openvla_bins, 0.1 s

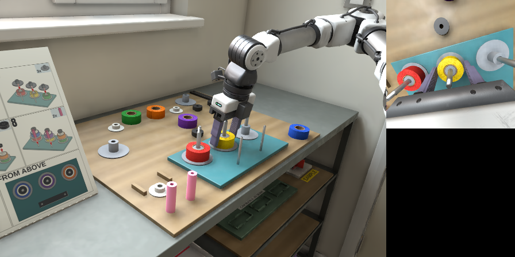R 78 21 836, -18 84 51, 70 -25 67, 62. Base. Camera 404, 7 -91 -41

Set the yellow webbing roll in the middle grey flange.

128 128 128 128 128 128 171 128 128 128
